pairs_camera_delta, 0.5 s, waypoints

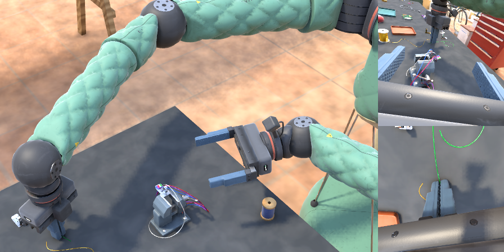R -275 221 1100, 1 73 68, 52 -59 62, 2. L 39 72 1086, -97 23 -8, -22 -66 72, 110. Camera 1724, 0 -73 -68

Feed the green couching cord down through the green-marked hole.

R: position x=-1 y=-14 z=-13 rotation rx=-0.5 ry=-0.3 rz=+0.3 grip=+4 | L: position x=+0 y=+0 z=+0
